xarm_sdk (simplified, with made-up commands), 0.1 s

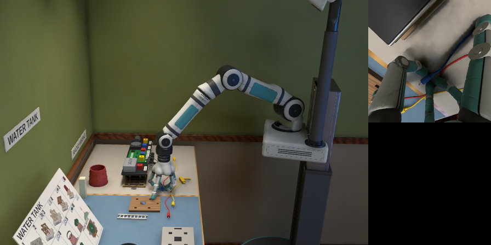R 606 300 1, 0 4 -100, -98 -20 -1, 23, tips 0 -20 133, 113 -37 129, 11 16 131, -11 16 133, -113 -37 129. Base. Camera 165 1856 902, 21 -92 -33, -97 -23 3
arm.set_servo_cartesian([605.6, 299.7, 0.9, -179.3, 2.1, -78.6])
arm.set_gripper_position(125)
arm.move_thumb(0.0, -20.1, 132.6)
arm.move_index(113.3, -36.6, 128.6)
arm.move_middle(11.4, 15.7, 131.2)
arm.move_ring(-11.5, 15.6, 132.9)
arm.move_little(-113.3, -36.7, 128.6)
base.move(0.0, 0.0, 0.0)

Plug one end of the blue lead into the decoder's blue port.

arm.set_servo_cartesian([607.4, 300.5, -1.3, -179.2, 2.2, -78.5])
arm.set_gripper_position(95)
arm.move_thumb(0.0, -15.4, 132.6)
arm.move_index(113.2, -36.6, 128.7)
arm.move_middle(11.7, 15.8, 133.0)
arm.move_ring(-8.5, 11.7, 132.8)
arm.move_little(-113.2, -36.5, 128.7)
base.move(0.1, 0.1, 0.0)
